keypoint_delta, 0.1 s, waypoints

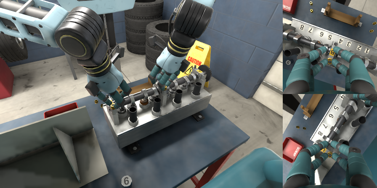R -76 314 334, 14 96 26, 88 0 -47, 4, tips 19 -11 130, 19 10 129, -19 13 130, -19 -12 131. L 65 316 417, -22 96 20, 68 0 74, 14, tips 19 15 131, 19 -15 131, -19 -12 130, -19 12 130. Base. Camera 509, 0 66 75, 100 0 0

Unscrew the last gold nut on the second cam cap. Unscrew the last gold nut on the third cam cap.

R500501499487499509514499494t500492501i500509502m500505501r500494500 L501499500504501505496501496t500502500i500496500m500506495r500494495 B500500500
